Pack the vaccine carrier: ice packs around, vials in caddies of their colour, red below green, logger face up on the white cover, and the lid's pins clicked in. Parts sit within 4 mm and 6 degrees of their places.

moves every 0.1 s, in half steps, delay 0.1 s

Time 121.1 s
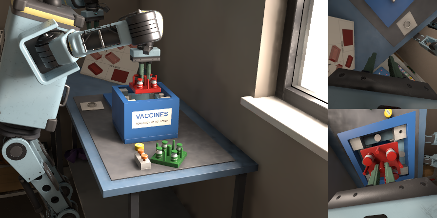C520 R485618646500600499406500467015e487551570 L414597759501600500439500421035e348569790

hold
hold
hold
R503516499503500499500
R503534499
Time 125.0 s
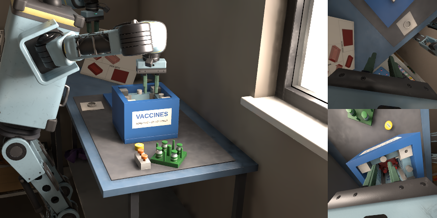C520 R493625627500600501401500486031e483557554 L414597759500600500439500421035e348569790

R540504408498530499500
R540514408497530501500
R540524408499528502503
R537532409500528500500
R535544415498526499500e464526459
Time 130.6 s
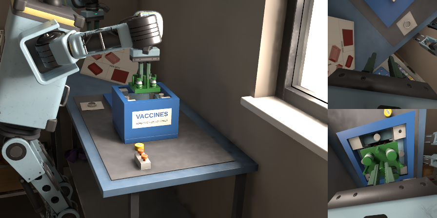C520 R484618646500600500406500467015e488554569 L414597759501600500439500421035e348569790

R502534501
R502558501
R502576501
R502582501e510538508
R500578500e508534507
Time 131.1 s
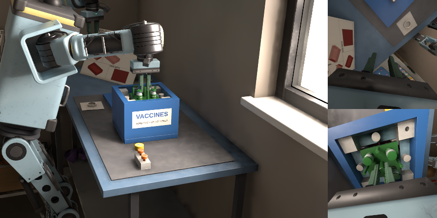C520 R485632646500600499406499467015e490560571 L414597759501600500439500421035e348569790

R500560500e506528506
R500540500e505520504
R500520500e502510501
R500506500e501502498
hold
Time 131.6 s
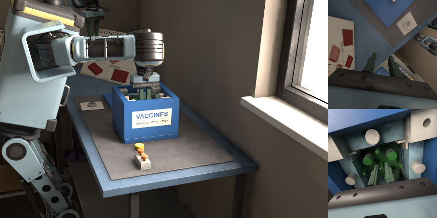C520 R485644646500600500406500467015e491567573 L414597759501600500439500421035e348569790

hold
hold
R498502499500500500513 L514516484500500500505
R498500499 L529536468500500500514
R500484500 L541556457
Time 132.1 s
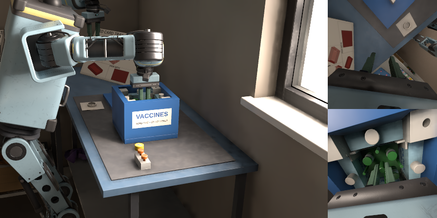C520 R485644646500600500406500467023e491567572 L416600756500600500439500421047e349569790

R502462501 L545570450500500500507
R501446498 L545580450
R498438493 L540586455500500500506
R500424483e484460473 L536590460e559510502
R499414468e478456460 L532594465499500497503e551516499
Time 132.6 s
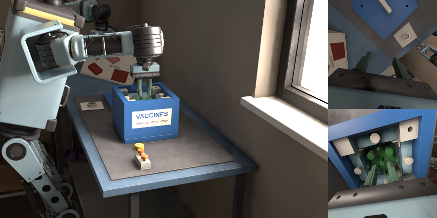C520 R485632645500600500406500467028e490562570 L428621744499600500439500421062e365569791

R497416450e472464443 L527598473e546524497
R493426436e468478431 L518602479
R495434426e461488420 L514602486
R494446415e454496415 L510600491
R494456411e450504416 L506584496
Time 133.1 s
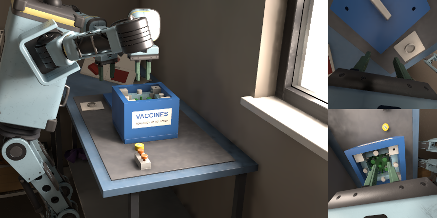C520 R484611628500600500406500467028e482554554 L434648738500600500439500421065e378576791

R493466406e445518416 L501564498500500500500
R494470404e441528417 L500532500
R495474402e436532424
R493476402
R493478406
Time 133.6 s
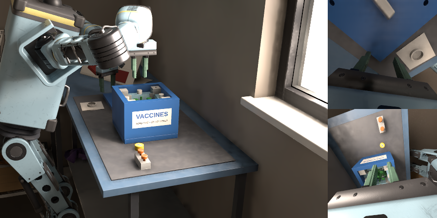C520 R482602602500600501406500467028e466559530 L434660737500600500439500421065e382582790

R496482422
R497486444 L500500500
R498492470
hold
hold
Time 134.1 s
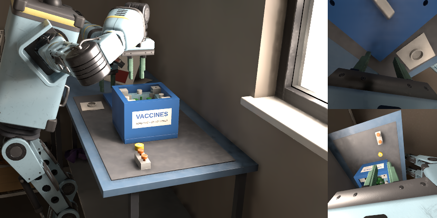C520 R481598587500600500406500467028e453567519 L434660737500600500439500421065e382582790

hold
B499499500
B494495500
B484488499
B473480499
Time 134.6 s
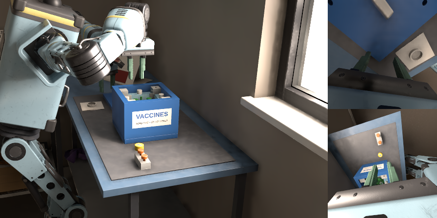C520 R480598586500600499406499467028e453567518 L433660736500600499439499421065e381582789

B465473499
B462471499
B463472499
B469476499
B478483499
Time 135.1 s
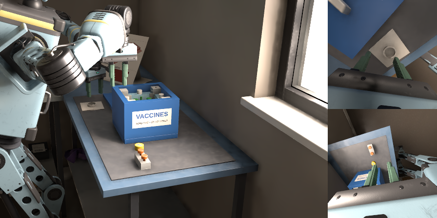C520 R467598564500600500405500467028e440567499 L421659714500600500439500421065e370582769

B489491499
hold
hold
hold
hold
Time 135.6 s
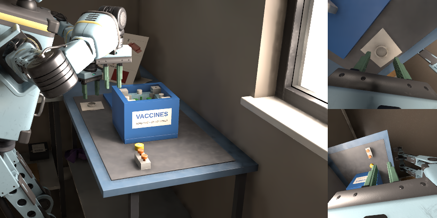C520 R464598560500600500405500467028e436567492 L418660710500600500438500421065e366582763

hold
hold
hold
hold
hold
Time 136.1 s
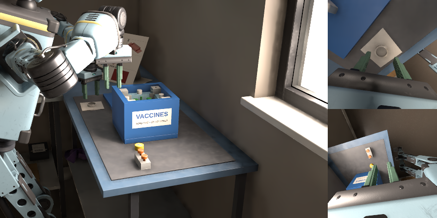C520 R464598559500600500405500468028e436567492 L418660710500600500438500421065e366582763

hold
L501508503
L501520503
L501532503
L501540503
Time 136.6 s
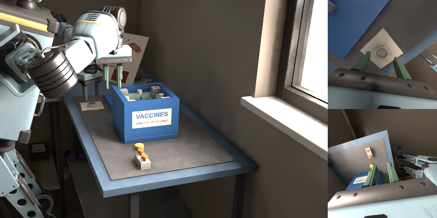C520 R464598559500600500405500468028e436567492 L418663710500600500439500421065e366582763

L502540501
L500532500
L500518500
hold
hold
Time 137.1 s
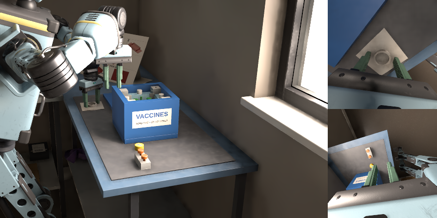C520 R464598559500600500405500468028e436567492 L419671710500600500438500421065e368587762

L500500500500500500473
hold
hold
hold
hold
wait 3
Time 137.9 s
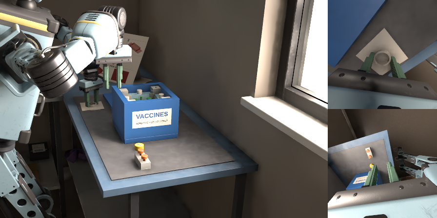C520 R464598559500600500405500468028e436567492 L419671710500600499438500421045e368587762

L500494500
L500470500500500500490
L501442498
L505416493e494462504
L512398490e504454501
L522394480e521456495
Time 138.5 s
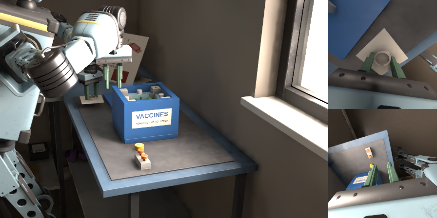C520 R464598559500600500405500468028e436567492 L419659710501600500439500421045e366582763

L531400468e540458489
L543410456
L555424448500498500500
L565438438
L569452431500498500500
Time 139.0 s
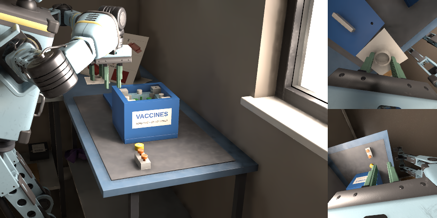C520 R464598559500600500405500468028e436567492 L429633700500600500439500421045e379570759

L574466429e592474444
L578474426e589476436
L578482424500498500500e585486431
L578484424e580492425
L578488424e573494422
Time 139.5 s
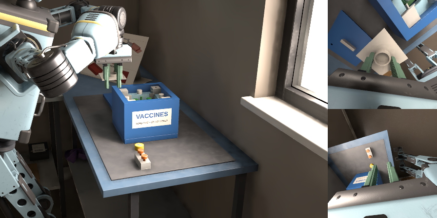C520 R464598559500600500405500468028e436567492 L450623680500600500440500420045e404564743

L579486422499498497500e566494417
L579488422e562498412
L578494424e557502406
L578498424e550504403
L575504427501498498500
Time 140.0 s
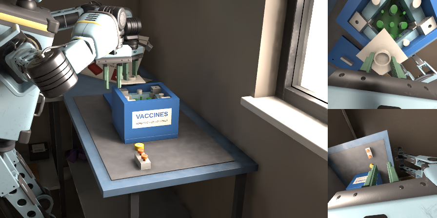C520 R464598559500600500405500468028e436567492 L471620659499600500441499419045e422563719

L558520444
L541528464
L523520485
L508508496
hold
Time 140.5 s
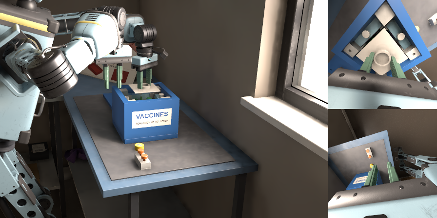C520 R464598559500600500405500468028e436567492 L485624645500600500442500419045e430567700

hold
hold
hold
L499518502
L498538499
L498548499
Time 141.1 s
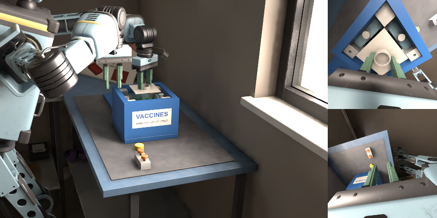C520 R464598559500600500405500468028e436567492 L485626645500600500442500419045e430568700

L500544500
L500534500e501514498
L500524500e501506498
L500512500
hold
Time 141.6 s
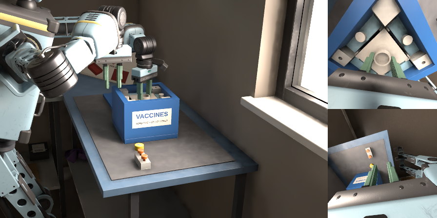C520 R464598559500600500405500468028e436567492 L485636645500600500442500419045e430573700

hold
R507512515502508501503 L500502500500500500513
R514524531504518501507 L500498500
R522536546504526501500 L500478500
R525542556506532500504 L496454505
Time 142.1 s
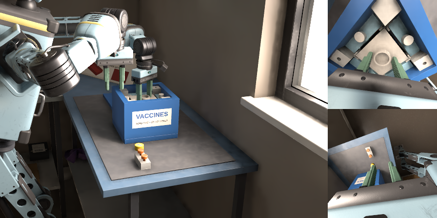C520 R465600562499600501403499474035e438567493 L485637645500600500442500419058e430573700

R525546560506534500500 L477438522
R526548558506534500504 L457432542
R527550561507536498500 L442436560e466456581
R527552561507536498505 L433452569e457462589
R528556559507534498500 L427464574e450474591
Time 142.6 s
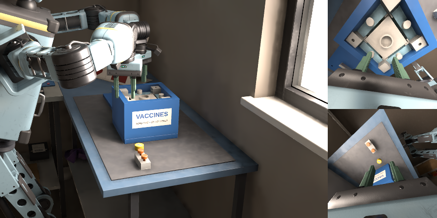C520 R473613578500600507400500506043e449564502 L477621653501600500442500419058e425564712

R530560560507534498504 L423470577e441482592
R528568559507534498500 L423474577e437486586
R526576556508532496503 L423478577e433490580
R524586547506528496500 L421480578e425492579
R521586537503524497500e530522541 L421480578e420494573
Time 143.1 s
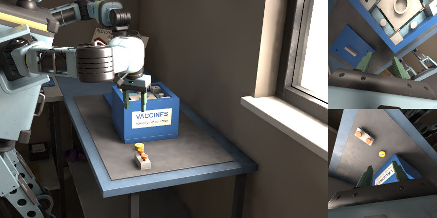C520 R480631595504599512407500537055e460566514 L456613674501600500442500419058e409559736

R513574524503516499500e521522529 L423480577e416498568
R506556513503506499500e511520517 L423478577e412498562
R501534503 L421480578
R500508500501500498500 L422478576
L423480577
